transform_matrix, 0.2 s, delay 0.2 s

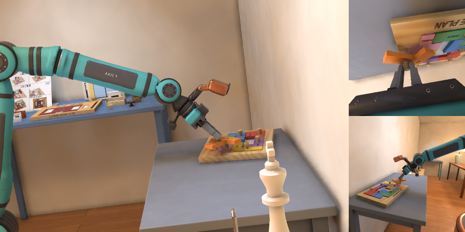R 857 68 90, 65 -3 -76, 5 100 0, 16. Camera 839 -1737 551, -6 98 -20, 99 3 -14
matrix: -0.756 0.050 0.653 0.857 0.038 0.999 -0.033 0.068 -0.654 0.000 -0.757 0.090; gripper: 0.016

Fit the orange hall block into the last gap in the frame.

matrix: -0.680 0.421 0.601 0.888 0.320 0.907 -0.273 0.119 -0.660 0.007 -0.751 0.091; gripper: 0.000
